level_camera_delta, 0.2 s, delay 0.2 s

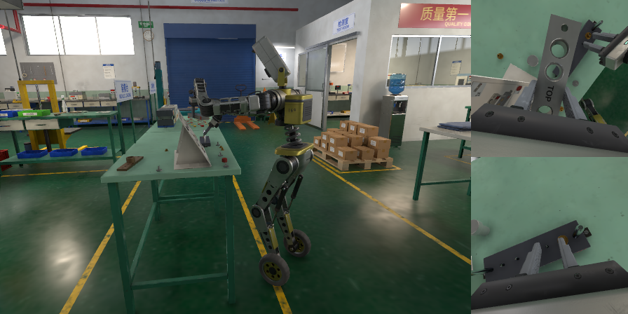R -227 356 1996, -63 78 3, 5 0 100, 34. L -251 204 1787, -13 97 22, 87 0 50, 50. Base. Camera 424, 0 26 96, 100 2 0

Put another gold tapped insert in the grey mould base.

R543507413499488497500 L502494499500500500488 B500500500
